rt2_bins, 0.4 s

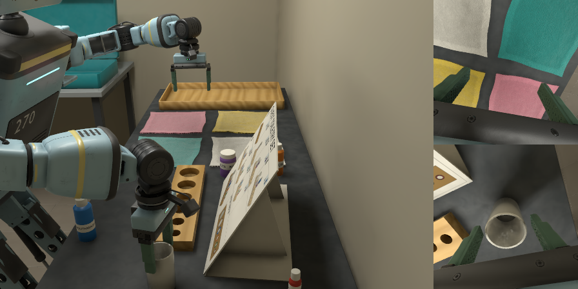R 533 -344 85, 0 0 -100, -17 -99 0, 77. L 470 427 214, 2 -1 -100, -100 -6 -2, 110. Base. Camera 745 -1011 624, -12 91 -40, 99 12 -2

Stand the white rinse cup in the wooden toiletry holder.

0 128 128 104 127 129 128 76 128 128 128 128 128 128 0 128 128 128
